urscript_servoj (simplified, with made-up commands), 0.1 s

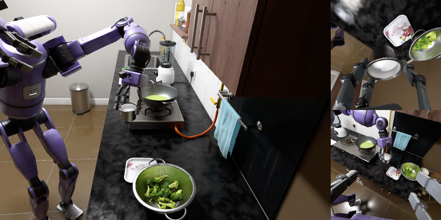R joints 93 79 -3 116 -60 88 13, 450 -110 552, 29 72 -63, 90 -43 -8, 128. L joints 148 86 -119 105 129 -60 136, 578 183 290, 10 -40 -91, 97 23 0, 78. Torso joints 433. Camera 1224 -440 777, -51 72 -48, 79 61 7
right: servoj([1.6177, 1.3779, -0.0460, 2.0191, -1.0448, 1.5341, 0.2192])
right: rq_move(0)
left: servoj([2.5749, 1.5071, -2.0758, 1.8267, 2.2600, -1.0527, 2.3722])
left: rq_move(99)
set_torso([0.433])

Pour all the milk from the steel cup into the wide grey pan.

right: servoj([1.6193, 1.3786, -0.0471, 2.0196, -1.0453, 1.5351, 0.2201])
left: servoj([2.6026, 1.6459, -2.0687, 1.8508, 2.2223, -1.1412, 2.3630])
left: rq_move(118)
